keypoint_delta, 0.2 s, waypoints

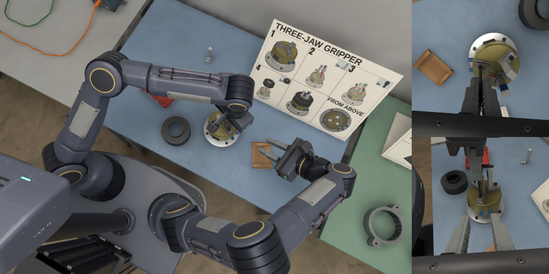R 181 826 196, -63 57 52, 64 0 77, 28. L 79 849 278, 0 100 0, -64 0 77, 4. Base. Camera 1915, 0 96 26, 100 0 0

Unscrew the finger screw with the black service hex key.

R500500500 L500505500503500496497500503 B500500500
